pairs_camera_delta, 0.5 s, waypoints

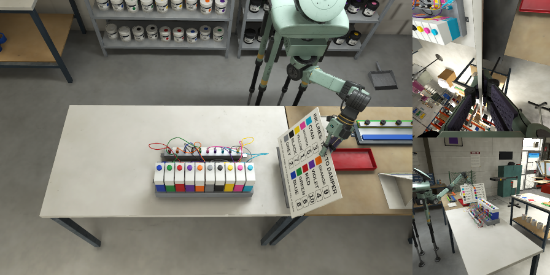R 491 64 1236, -36 83 43, 91 20 37, 4. Base. Camera 1434, 3 -51 -86

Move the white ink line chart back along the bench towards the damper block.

position x=-3 y=-179 z=+76 rotation rx=-0.5 ry=-0.9 rz=+1.4 grip=-3 | base forward=+0 left=+0 turn_left=+0.0
